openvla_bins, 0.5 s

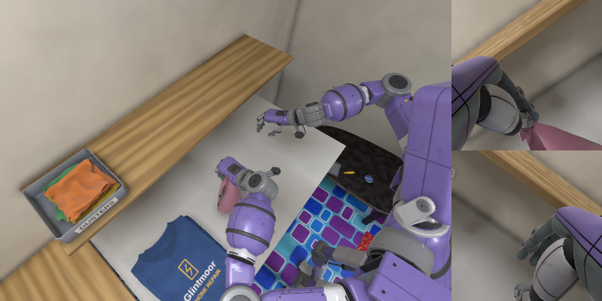R 158 -77 965, -22 48 85, -82 -57 10, 31, tips 11 23 122, 24 69 128, 4 69 126, -13 69 122. L 8 80 856, -16 33 93, 68 72 -14, 0, tips 13 -47 123, 22 -50 126, 1 -52 126, -13 -47 121. Base. Camera 1826, 0 -56 -83

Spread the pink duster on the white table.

150 164 146 120 133 110 82 129 129 129 126 127 127 128 128 128 128 128 128 151 166 130 120 137 129 0 128 128 128 128 128 128 128 128 128 128 128 128 128 128 128
